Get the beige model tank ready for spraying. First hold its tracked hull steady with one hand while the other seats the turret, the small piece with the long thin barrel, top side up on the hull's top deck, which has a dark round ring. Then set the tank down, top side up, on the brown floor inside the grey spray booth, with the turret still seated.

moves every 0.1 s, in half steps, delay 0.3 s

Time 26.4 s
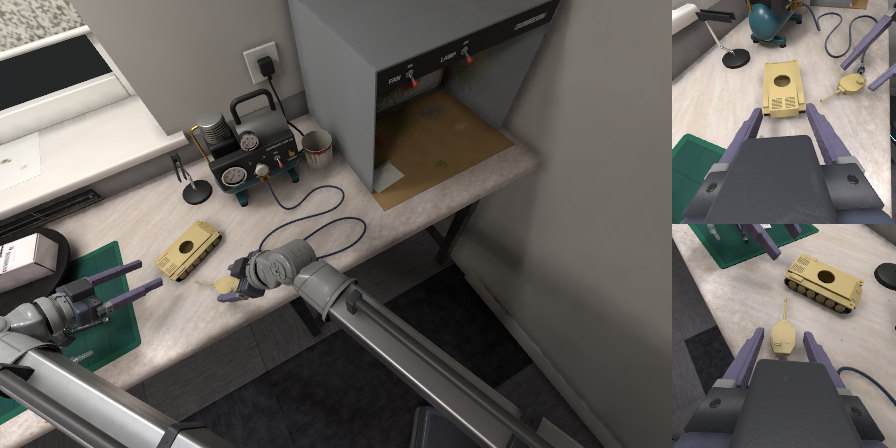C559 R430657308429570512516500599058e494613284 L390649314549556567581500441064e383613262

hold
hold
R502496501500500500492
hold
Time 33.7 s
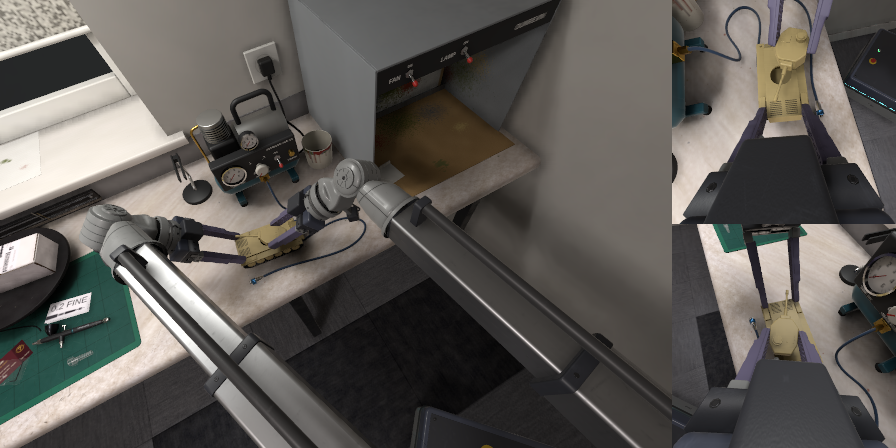C559 R460641330426567497496500600041e523599313 L442649328558579520532500405051e427599300

R512498507 L515494506500504500500
hold
L503494499
R500496500
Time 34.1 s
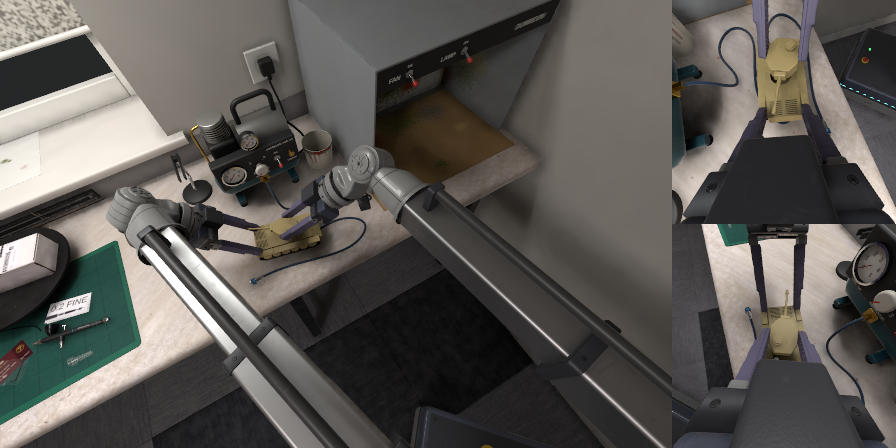C559 R465642334426567495494500600041e526599316 L449649331560578516525500403051e430599304

R500496500500498500500
hold
hold
R504500500501500498500
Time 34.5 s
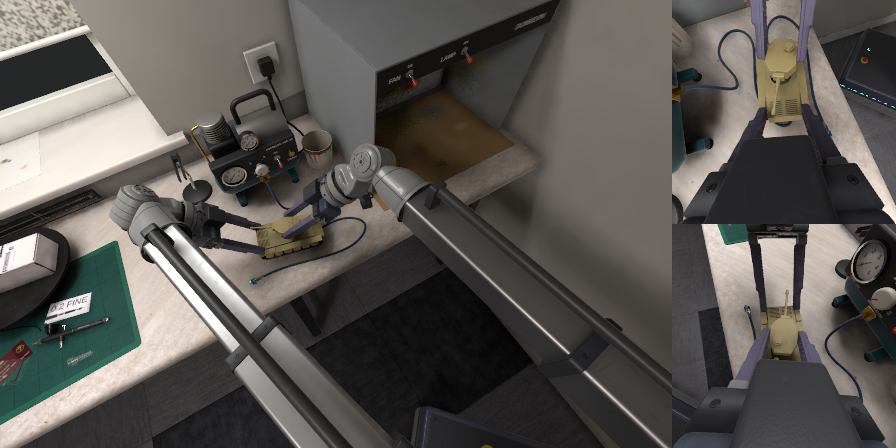C559 R465642334426567495493500600041e526599317 L450649331560578515524500403051e431599304

R506506500500500494500
R506514500501500487500
R506520500501500485500
R504516500501500487500
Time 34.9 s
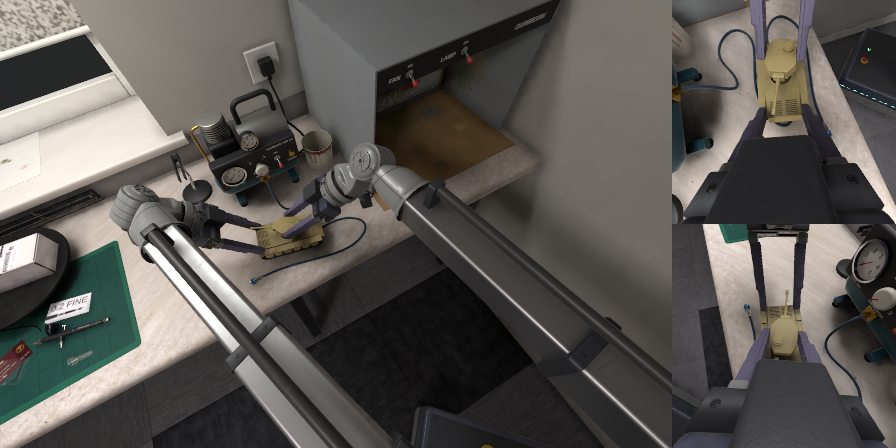C559 R465642334427568495493500600041e526599317 L450649331560578515525500403051e431599304

R503510499501500492500
R501506498502500494500
R501502498 L503496499
R502500501501500498500
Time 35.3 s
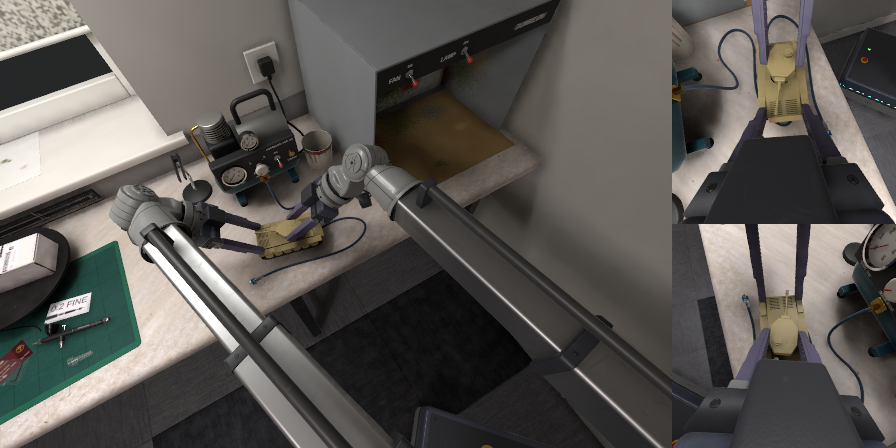C559 R466646335433575495493500600041e523599317 L449649331560579515525500403051e431599304

hold
R498498499
R496496499
R496496499
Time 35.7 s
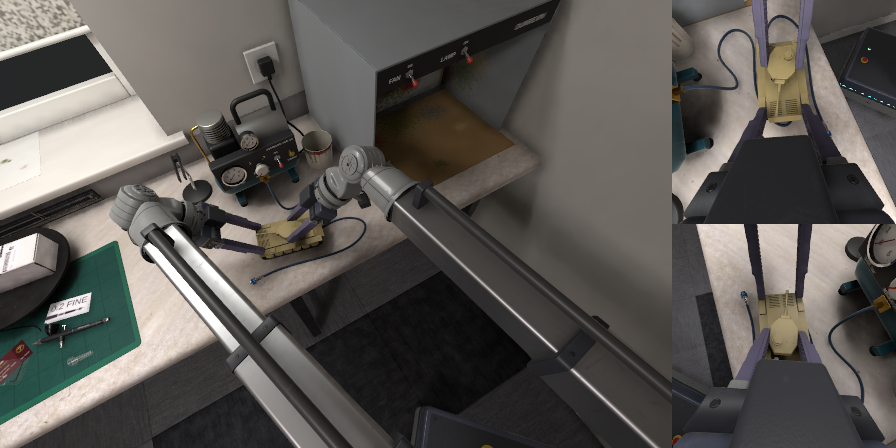C559 R466647335435576495493500600041e522599317 L450649331560579515525500403051e431599304

R496496499
hold
R501496498500500500514
hold
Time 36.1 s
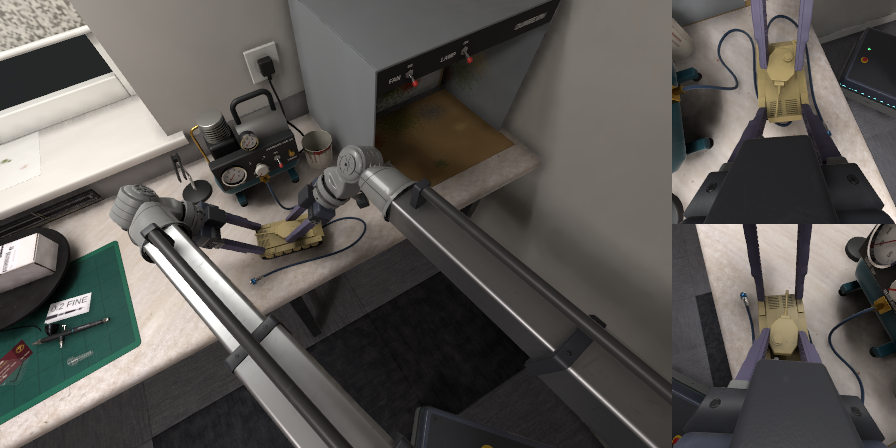C559 R465647335435576495493500600041e521599317 L450649331560579515525500403051e431599304

hold
R500496500
hold
hold
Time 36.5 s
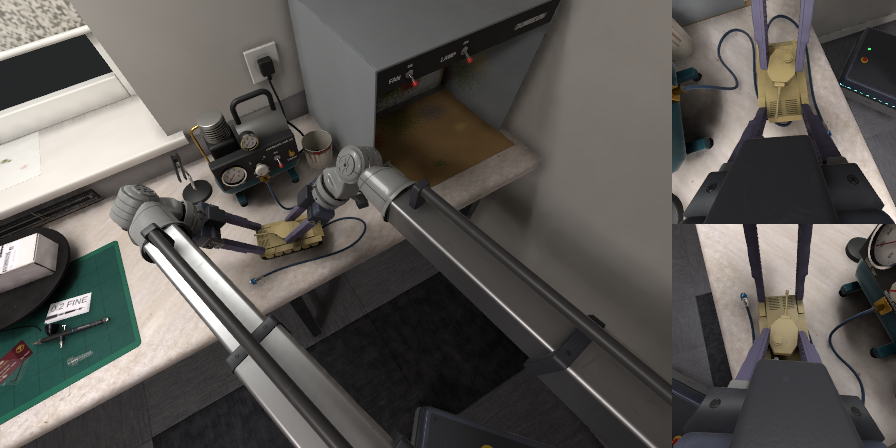C559 R465647334435576495493500600047e521599317 L450649331560579515525500403051e431599304

R503494499499500502500
R504486500499500508500
R508476501499500515500
R521462502500500523500
R536454501498502527500
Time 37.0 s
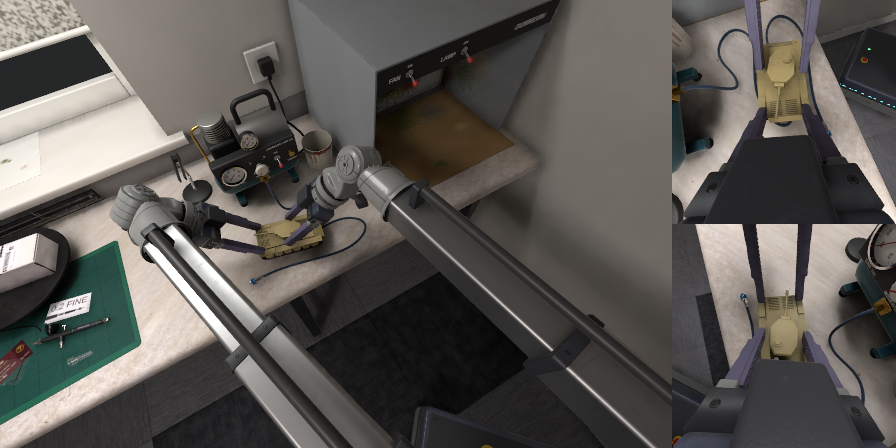C559 R465647334435576495493500600055e521599317 L450649331560579515525500403051e431599304

R549460502498502523500
R549472502499500515500
R532484501
R513492501
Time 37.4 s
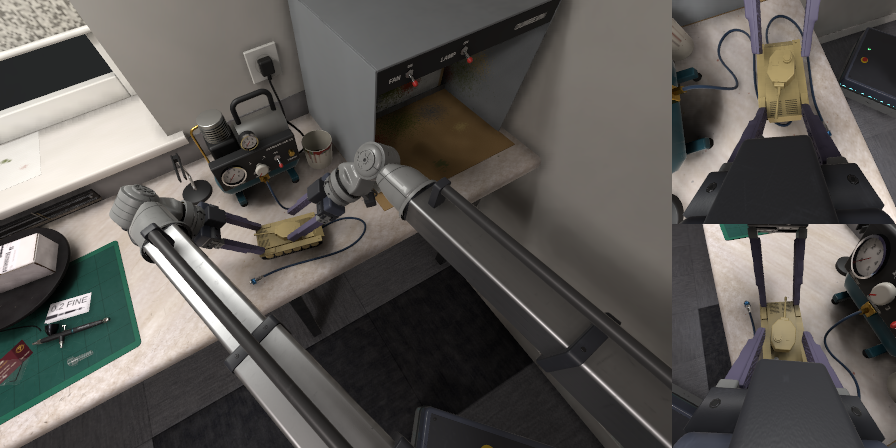C559 R469641335425566495493500600055e530599317 L450649331560579515525500403051e431599304

R502496501499500502500
hold
hold
R488504498501500496500
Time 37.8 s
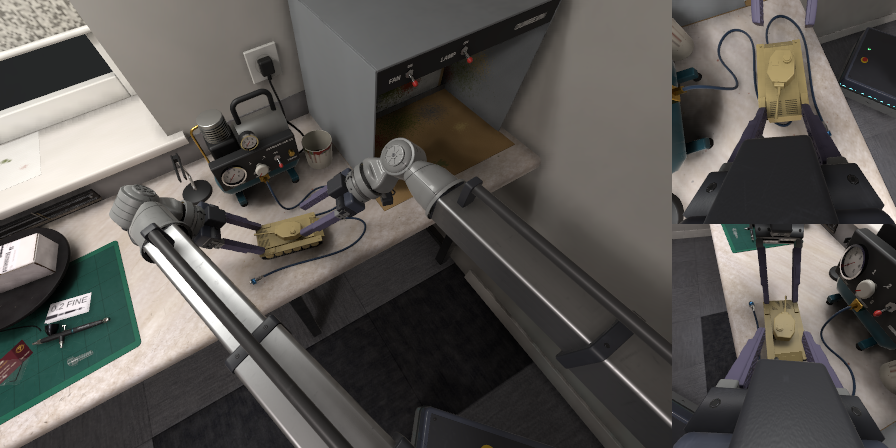C559 R475638335421561495493500600055e538599317 L450649331560579515525500403051e431599304

R471512497501498492500
R456524498501498485500
R455532500502500479500
R470530499502500479500
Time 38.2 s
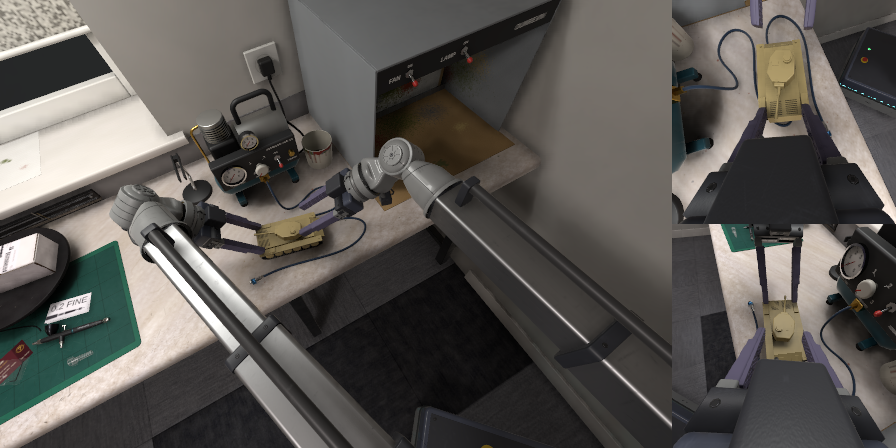C559 R473638335422562495493500600055e537599317 L450649331560579515525500403051e431599304

R485522499502500484500
R498514499501500487500
R501510498501500492500
hold
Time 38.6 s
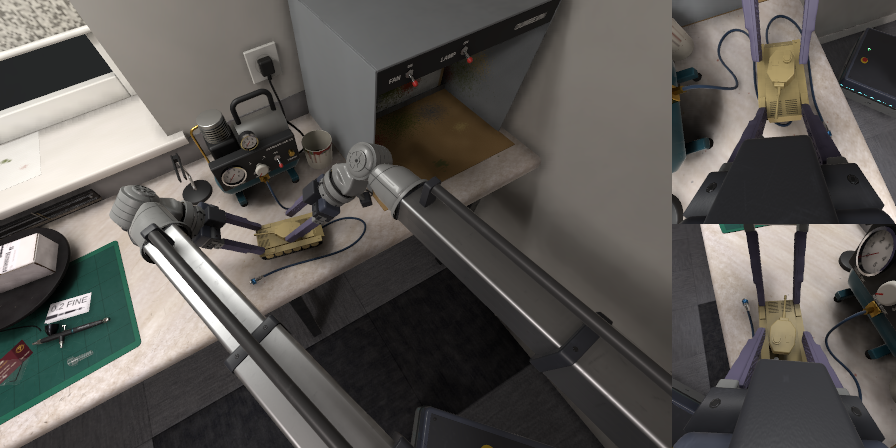C559 R466645335430572495492500600055e525599318 L450649331560578515525500403051e431599304

R501500498501500498500
hold
R503496499500500500492
hold
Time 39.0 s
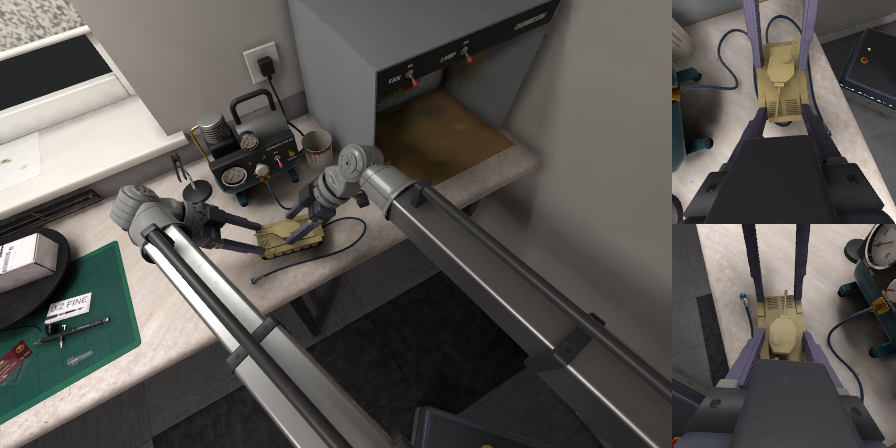C559 R465647335434575495492500600055e522599318 L450649331560578515525500403051e431599304

hold
R500496500
R500496500500500500492
R500496500500500500492
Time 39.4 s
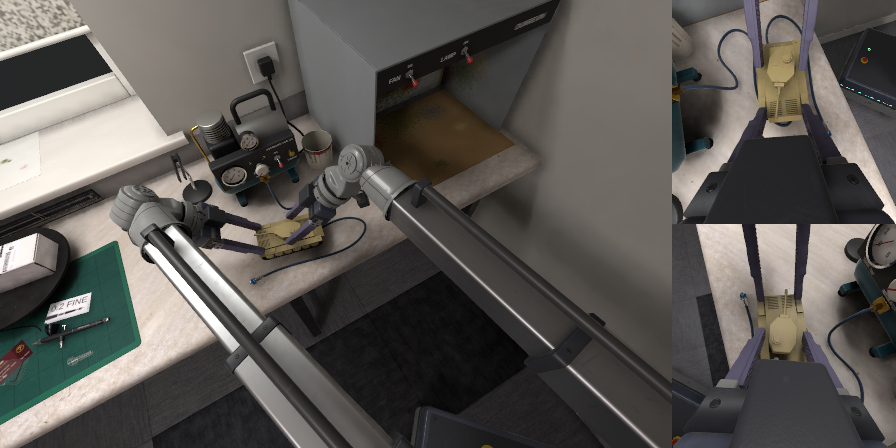C559 R466647335434575495492500600054e522599318 L450649331560578515525500403051e431599304

R503496499500500500492
hold
hold
R502496501500500500492
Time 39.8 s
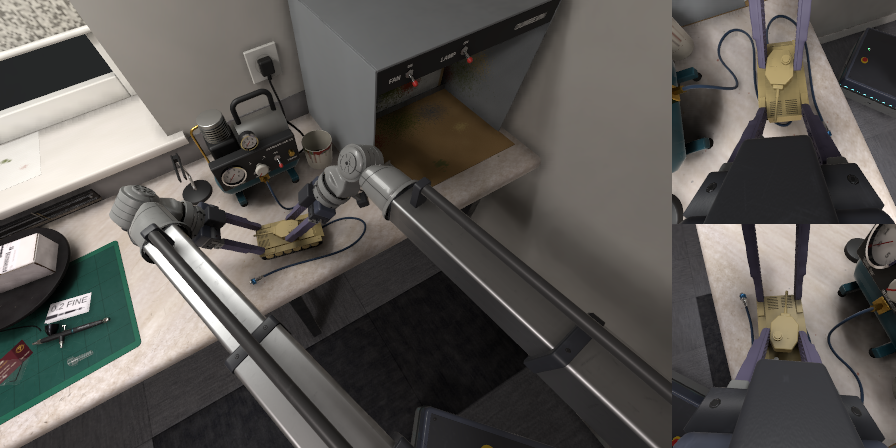C559 R465647335434575495493500600041e522599318 L450649331560579515525500403051e431599304

hold
hold
R501496498
hold
hold
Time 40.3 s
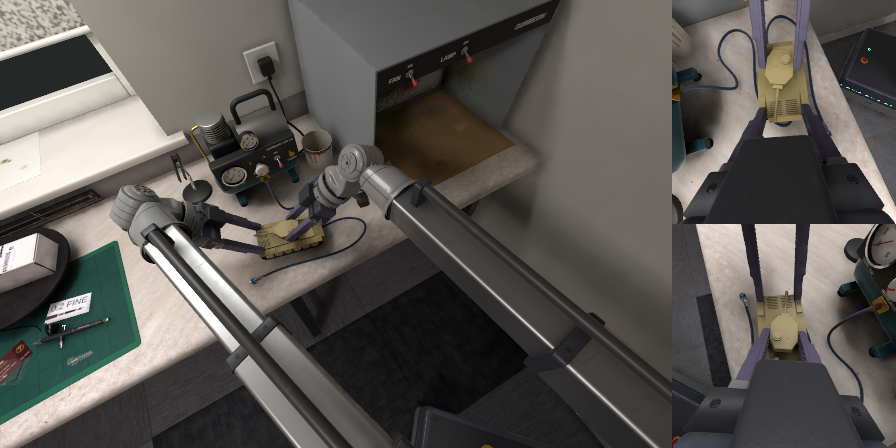C559 R465647335434575495493500600040e522599318 L450649331560578515525500403051e431599304

hold
R503496499
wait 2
R503496499
hold
R503494499 L502492501501500498500
R503492499501500503500 L502490501501500496500
R503490499500500504500 L501488498502500494500
R503490499500500506500 L501488498
R503490499 L500490500502500494500
R503492499499500504500 L502490501
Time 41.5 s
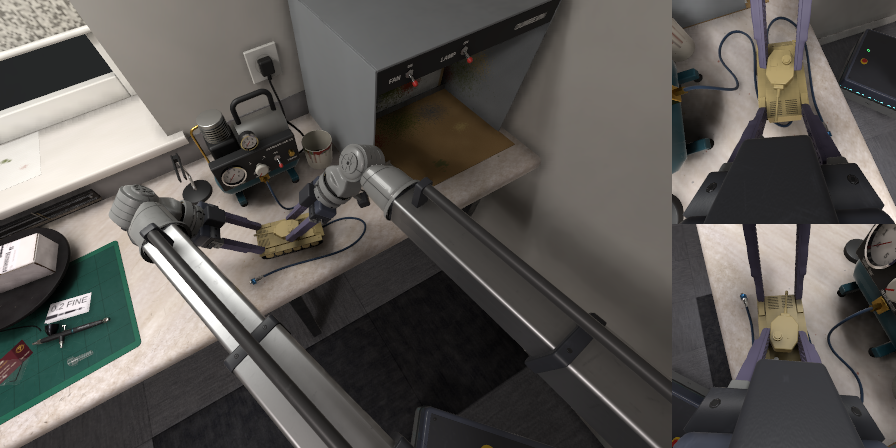C559 R466646335434575495493500600040e523599317 L450648331561578515524500403051e430599304

R502492501
hold
hold
L501494498
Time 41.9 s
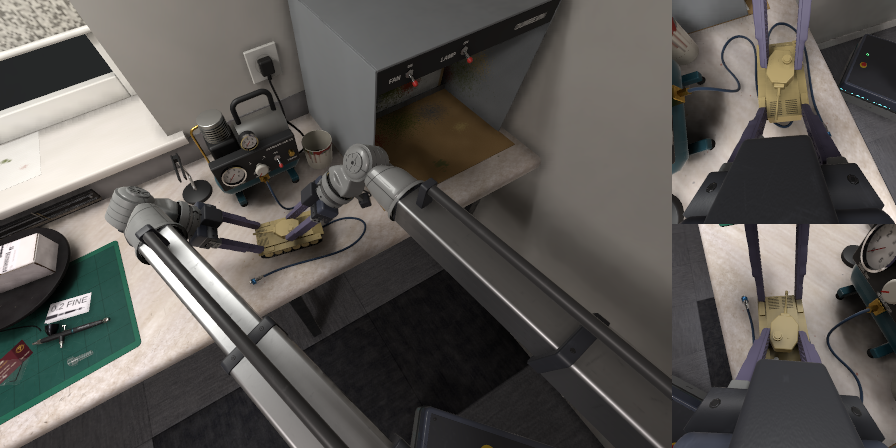C559 R466645335431572495493500600040e524599318 L450647331563576516524500403051e429599304

hold
hold
hold
hold
R502496501
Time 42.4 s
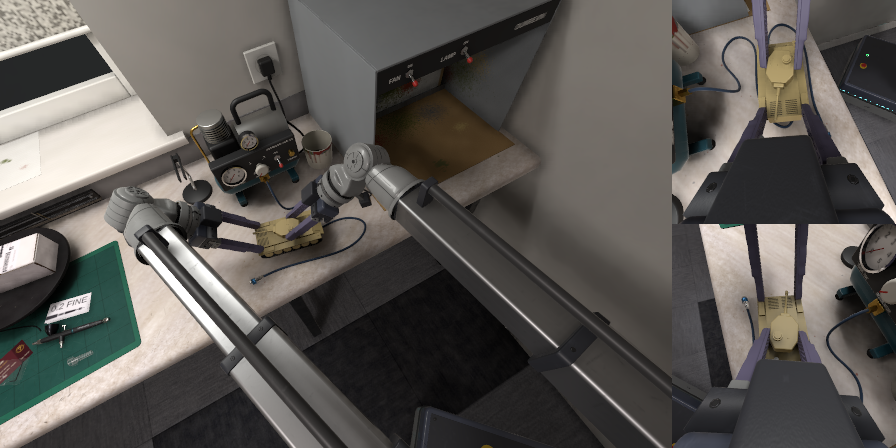C559 R466645335431572495493500600040e524599318 L450647331564575516524500403051e429599304

hold
hold
R503496499
hold
hold
R503496499500500500514
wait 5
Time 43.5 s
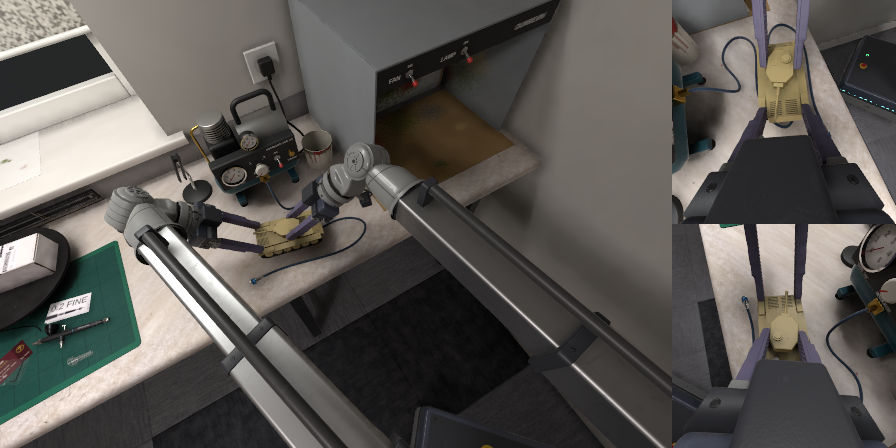C559 R466645335431572495493500600049e524599318 L450647331563576516524500403051e429599304

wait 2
R500496500502500501492
hold
R503496499500500500500
R503496499
hold
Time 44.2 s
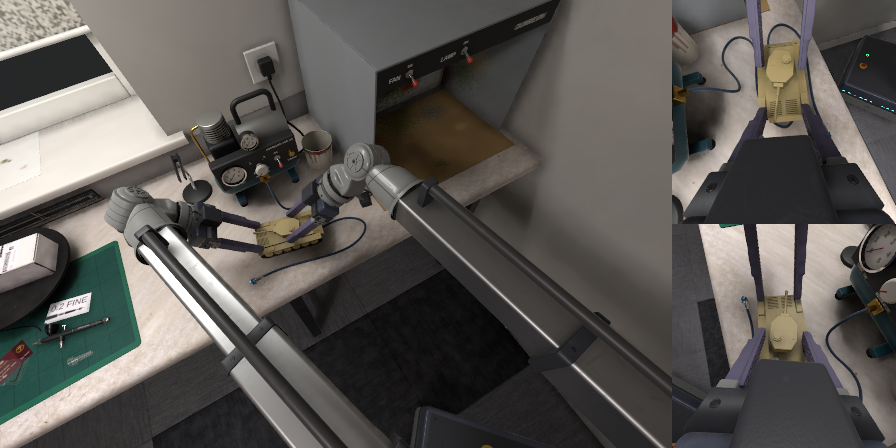C559 R466645335431572495493500600054e524599318 L450647331563576516524500403051e429599304

R500496500500500500492
hold
R502496501500500500492
R503496499
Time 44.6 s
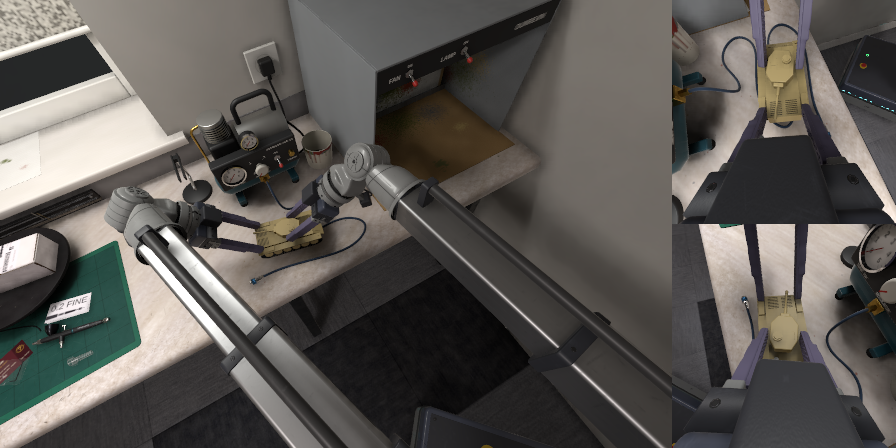C559 R466645335431572495493500600042e524599318 L450647331563576516524500403051e429599304

hold
hold
hold
R500496500
R498496499
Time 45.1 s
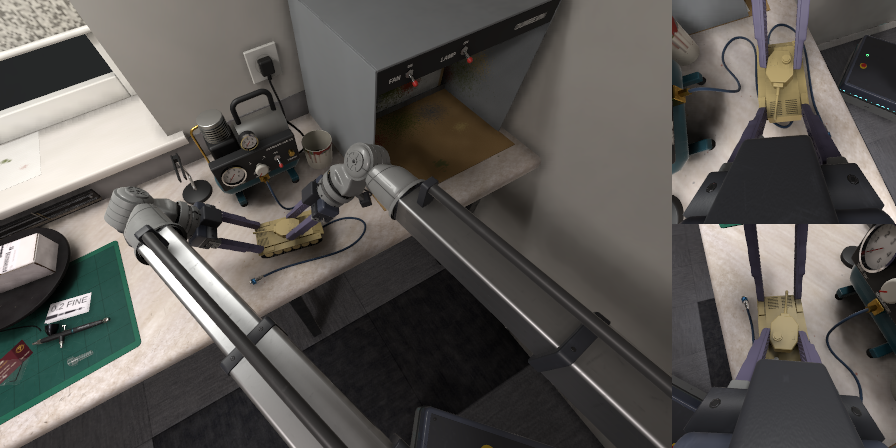C559 R466645335431572495493500600040e524599318 L450647331564576516525500403051e429599304

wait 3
R501496498
hold
hold
R501496498500500500514
hold
hold
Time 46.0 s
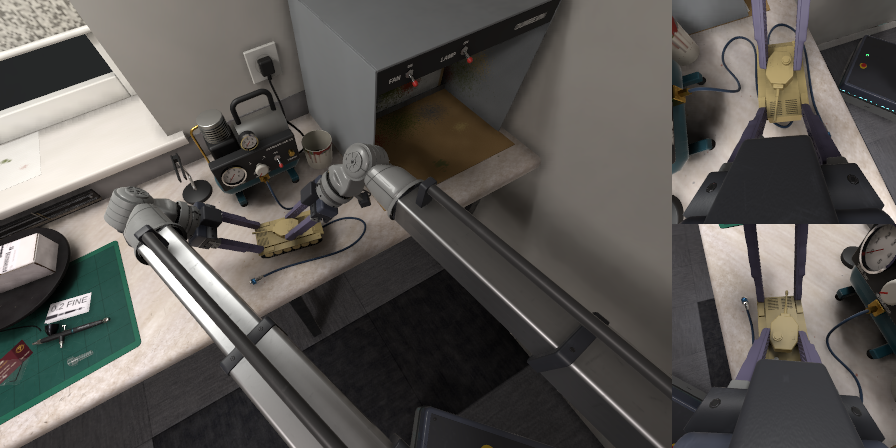C559 R465645335431572495493500600040e524599318 L450647331563576516524500403051e429599304

hold
hold
hold
R504486500500500506500
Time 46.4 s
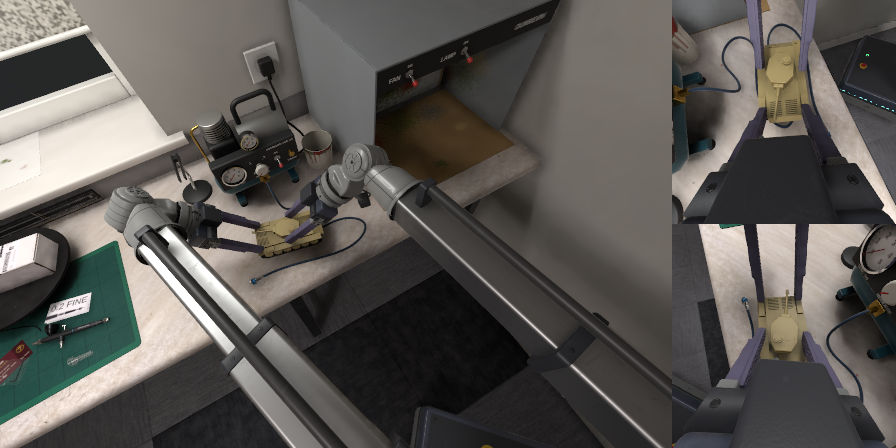C559 R465645335431572495493500600054e523599318 L450647331563576516524500403051e429599304

R508474501499500515500
R523460502500500523500
R536454501499500525500
R547460501498500521500
R549472502499500515500 L504494500500500500500
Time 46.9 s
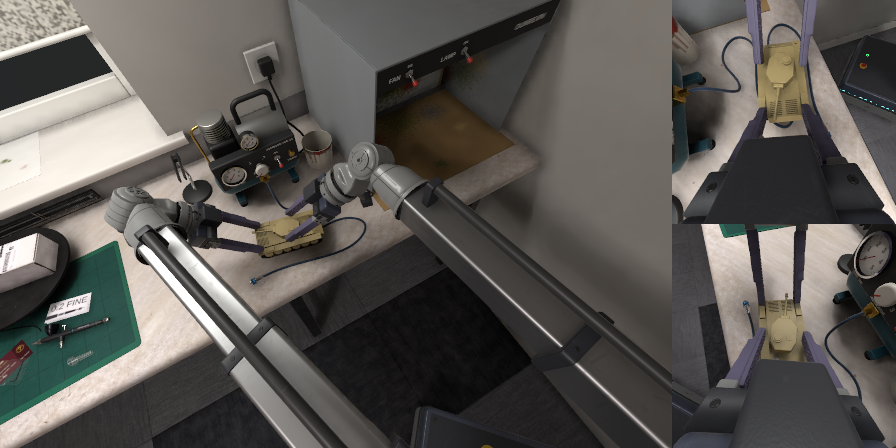C559 R467641335425566494493500600054e528599318 L450647331564575516524500403051e429599304

R542484497 L518496498500496500500
R539490489 L537496499499492502500
R541492482499502502500 L559498497499488502500
R552492477 L574500497499484504500
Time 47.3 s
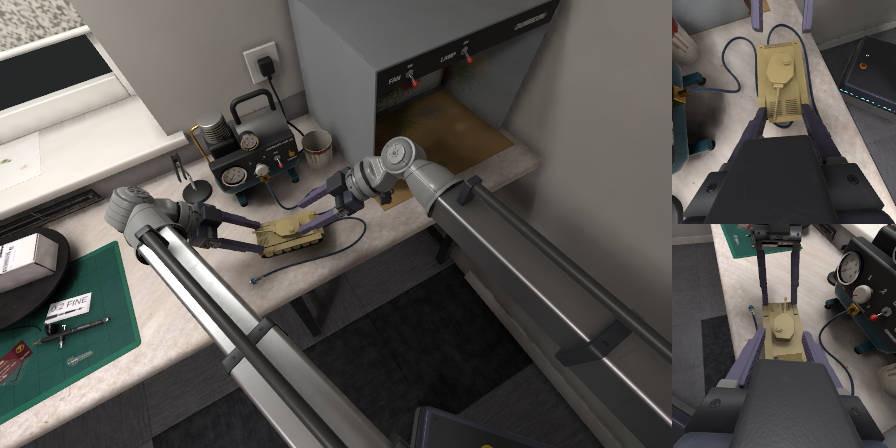C559 R475636335419558494493500600054e538599318 L450647331564575516525500403051e429599304

R562494473499502502500 L592502495499480504500
R569492471501502503500 L603502495499478504500
R572492468501504503500 L607502496499478504500
R575492467499504502500 L608502499499476504500
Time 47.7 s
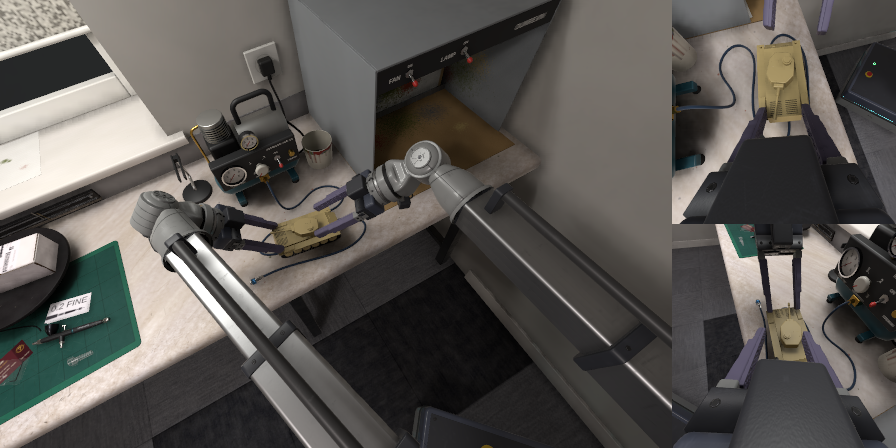C559 R486635331418557495494500600054e550599312 L465648330560577523536500407051e446599298

R578492466499504502500 L608500503499476502500
R579492466499502502500 L608498510499474502500
R582492465499502502500 L605496517500472500500
R579492466499504502500 L604494525500470500500
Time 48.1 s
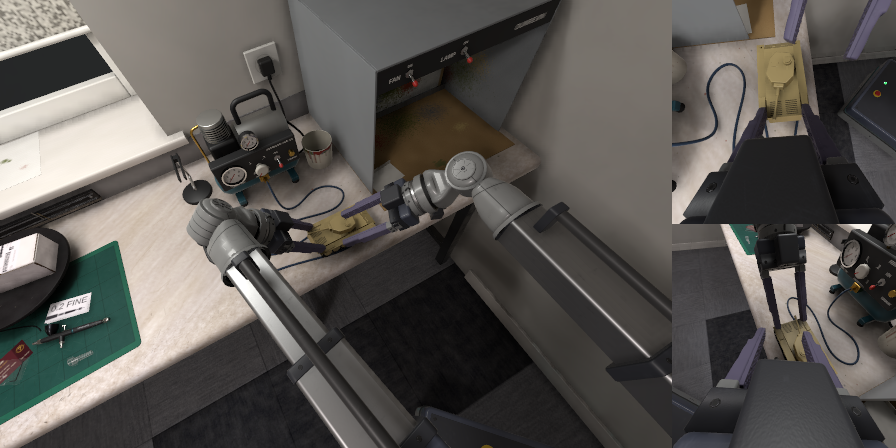C559 R501634325417555497497500600054e564599304 L487649330553579531551500414051e470599291

R578494466501504503500 L601494537503468499500
R575494467 L600492547503466499500
R568496473499502502500 L593492559503466497500
R561496476499504502500 L585490567503464497500
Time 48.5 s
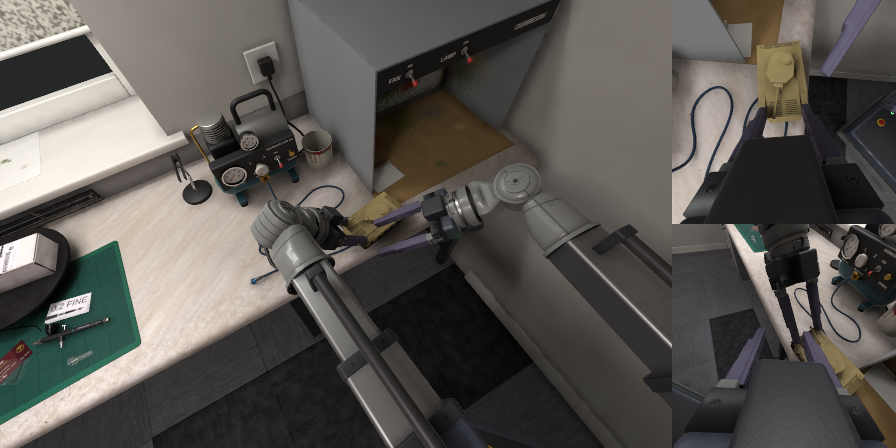C559 R517633318416554499499500600054e579599295 L507649335545579541567500426051e493599288

R554498478 L576492576505462498500
R548498480500502500500 L571492581505462498500
R545498483 L564492585503462497500
R543498484500502500500 L558492589503462497500
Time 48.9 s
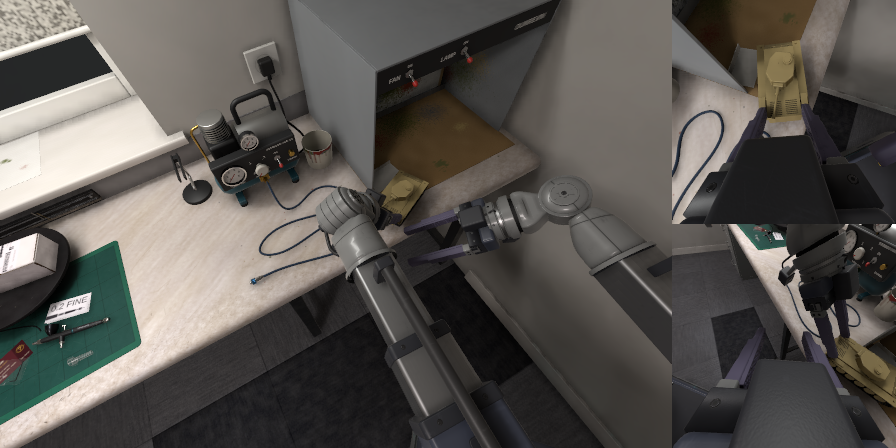C559 R529633313415553501501500600054e591599288 L525648349534578553584500446051e513599292

R541498484 L551492590503462499500
R541500484500502500500 L546494593502462501500
R541500484501502498500 L543496594502462501500
R540500485 L539496592503464499500
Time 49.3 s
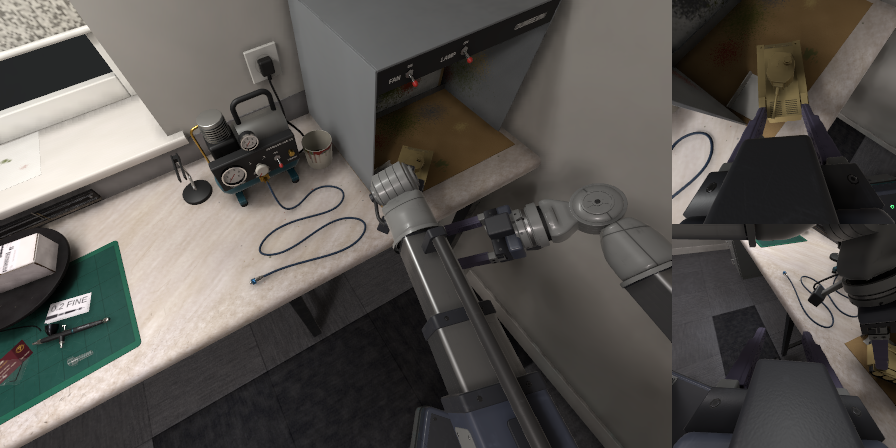C559 R538633310415553502502500600054e598599284 L536647367520577561595500470051e529599304

R535498486500502500500 L534494584503466499500
R530498488 L530496572502470501500
R525498490 L524496554500476500500
R518498492 L518496541500484500500
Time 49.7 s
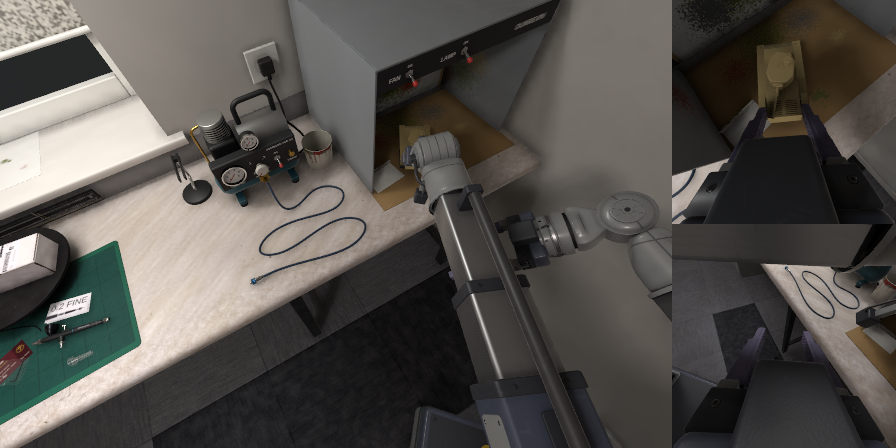C559 R545633307415553503504500600054e605599280 L544647386503576565600500495051e544599320

R511498494 L513496528500490500500
R508498495 L509496516500492500500
R505498498501502498500 L504496506
L502496501
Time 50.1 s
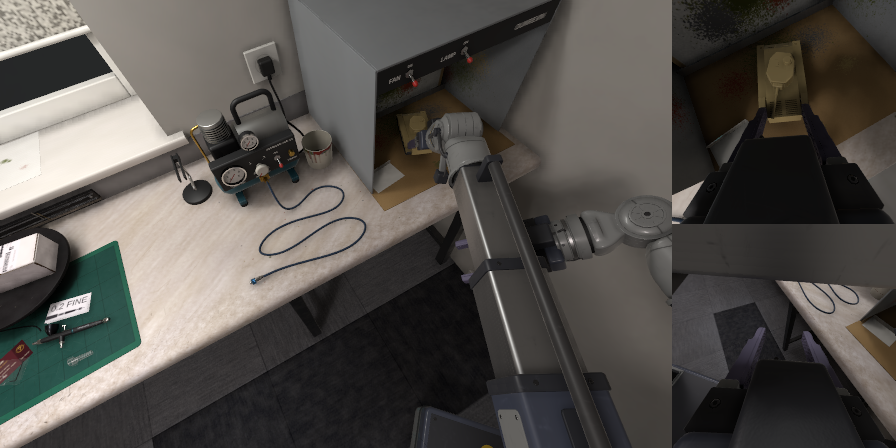C559 R549633305415553503504500600054e608599278 L548647395495576565600500508051e552599329

R501498498500500500500
hold
hold
hold
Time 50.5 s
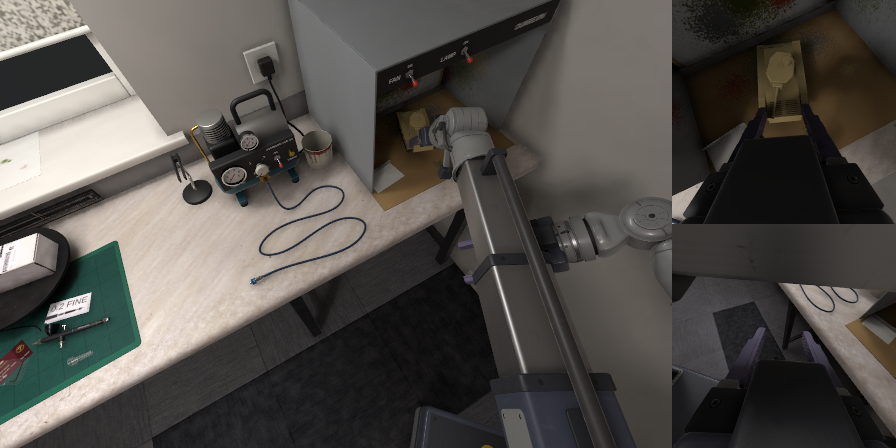C559 R550633305416554504505500600054e608599278 L549647396494576564600500510051e553599331

hold
hold
L499496497
R499500497500500500500
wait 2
L503498499
R502502501 L503502499
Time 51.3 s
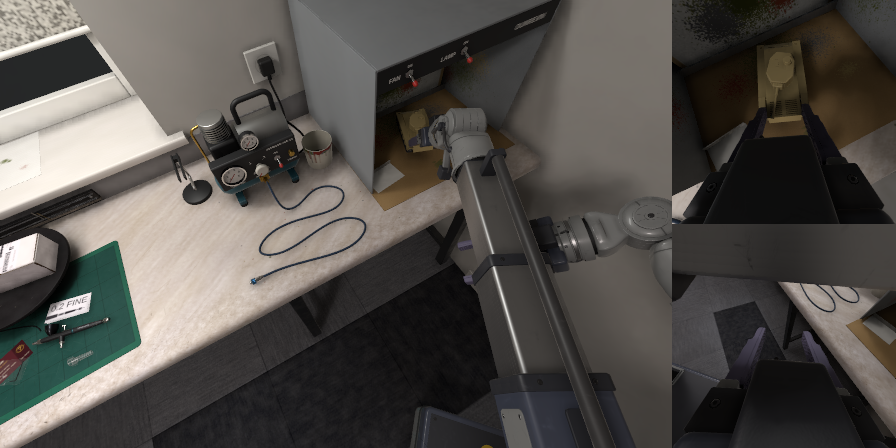C559 R550633305416554504504500600054e608599278 L548647396494576565600500510051e553599330

R502514501e502518501 L501514498e501518498
R501530498e500532500 L501528498e501532498
R501536498e501538498 L500536500e500538500
R501528498e500530500 L500528500e500530500
hold
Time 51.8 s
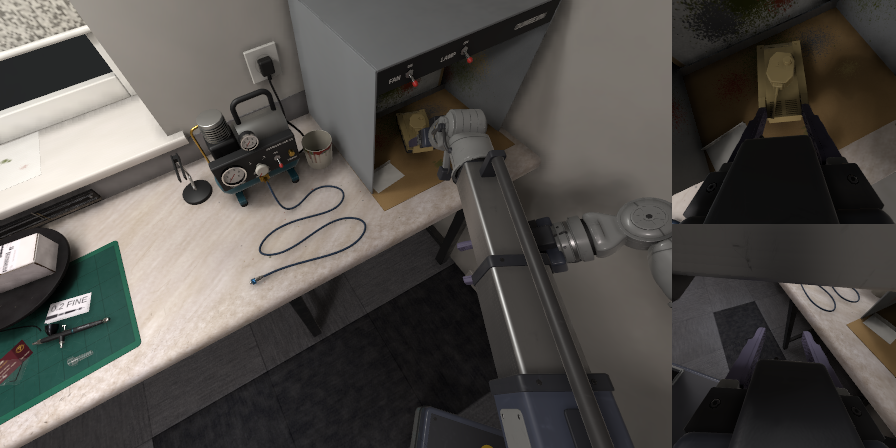C559 R550634305416554504504500600054e608600278 L549648396494576565600500510051e553600330

hold
hold
hold
L503498499500500500513
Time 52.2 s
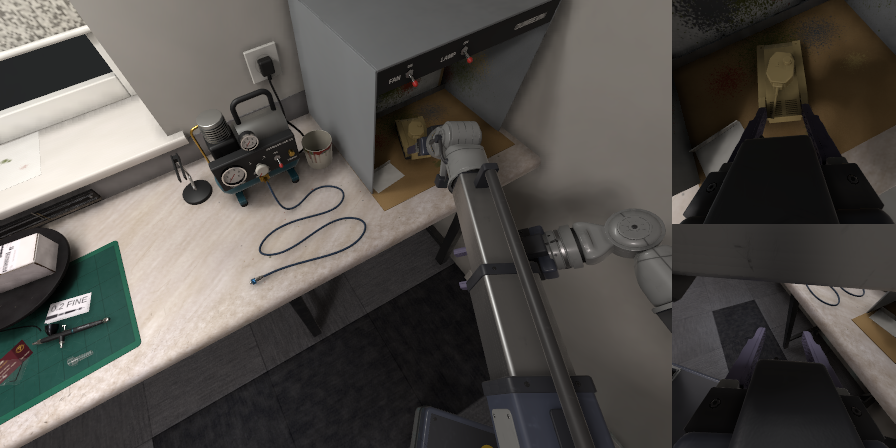C559 R550640305416554504504500600054e608606278 L548654396494576565600500510051e553606330

hold
hold
hold
hold
hold
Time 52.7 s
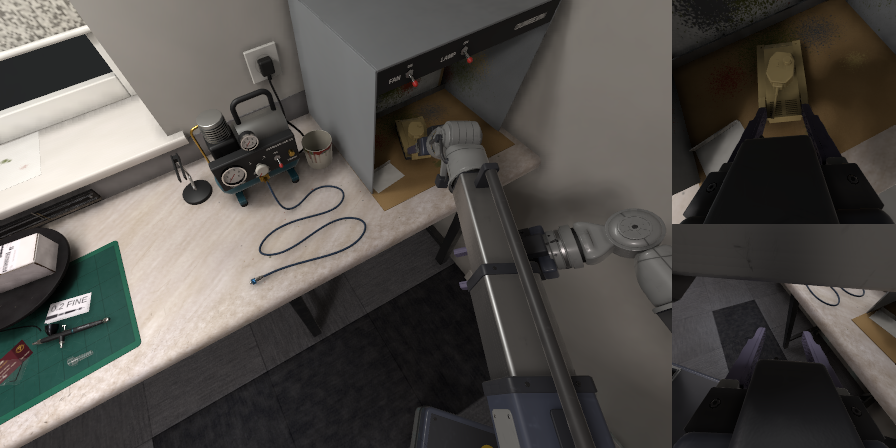C559 R550640305416554504504500600054e608606278 L549654396494576565600500510054e553606330

hold
L500490496506500500500
L501480487513500501500
L503470465518500503500
L507464438523500502500
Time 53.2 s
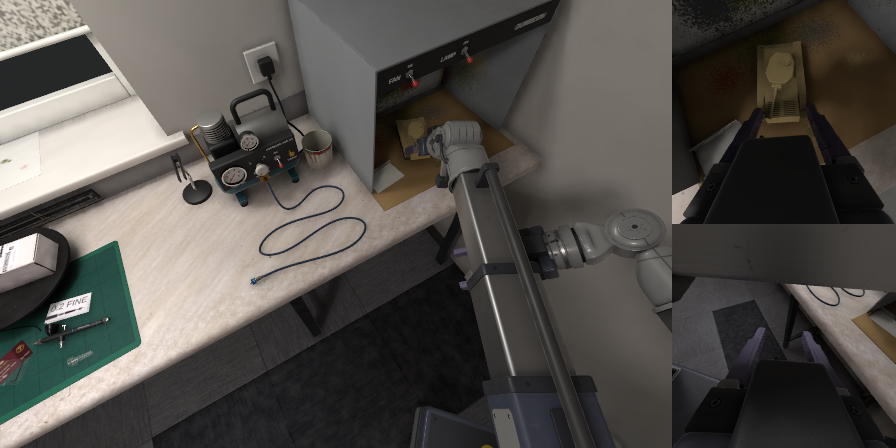C559 R550640305416554504504500600054e608606278 L549654396494576565600500510064e553606330

L510466418521500502500
L509474409515500501500
L510484418508500501500
L507490432506500500500
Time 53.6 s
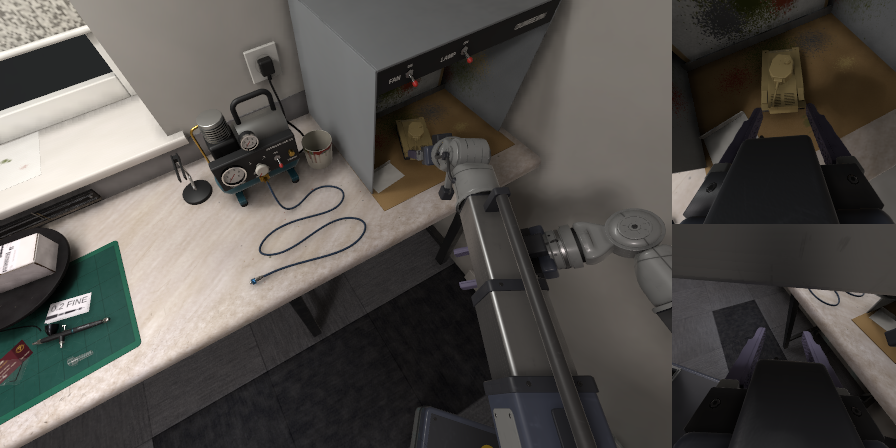C559 R550640305416554504504500600054e608606278 L549648387493567574600500510064e553606319

L506492451
L502496467
L503498482
L501498492
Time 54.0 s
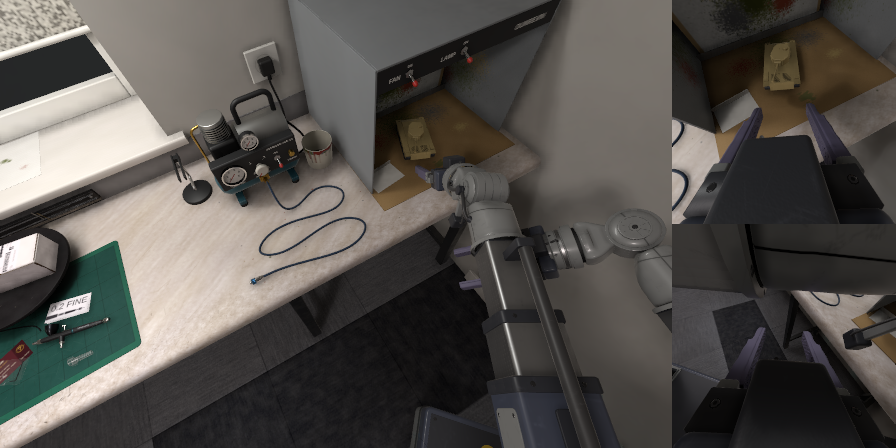C559 R550640305416554504504500600054e608606278 L551645372493563578600500510064e555606300

hold
hold
hold
hold
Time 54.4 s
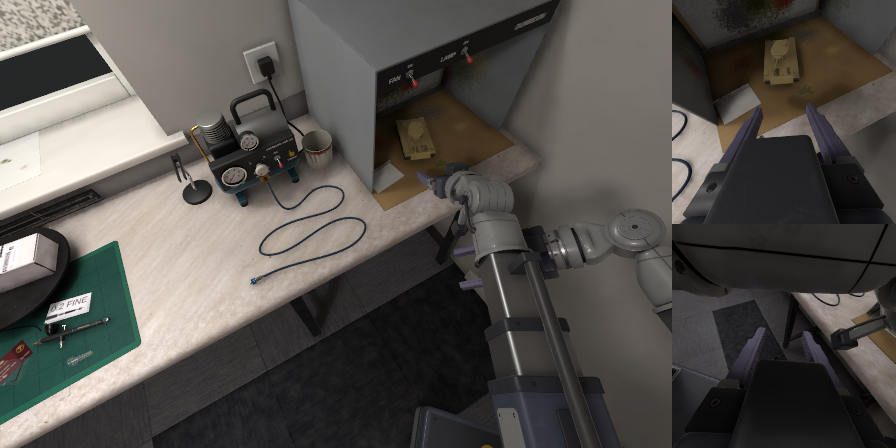C559 R550640305416554504504500600054e608606278 L551645368493562578600500510064e555606295

hold
hold
hold
hold
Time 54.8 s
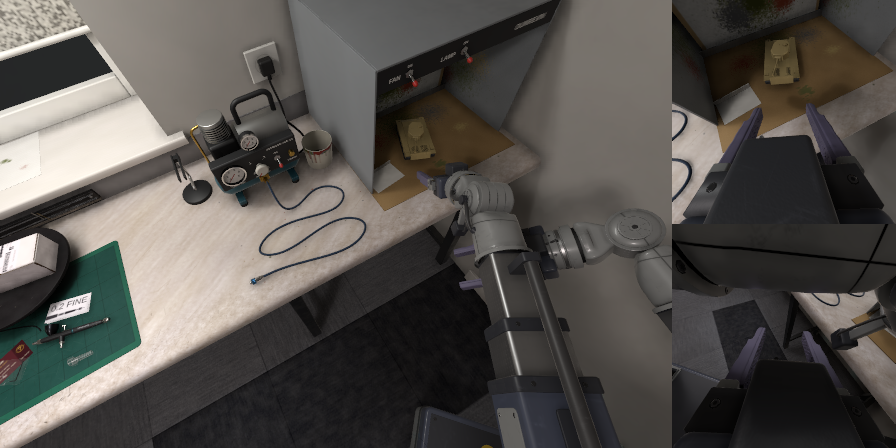C559 R550640305416554504504500600054e608606278 L551645368493562578600500510064e555606295

hold
hold
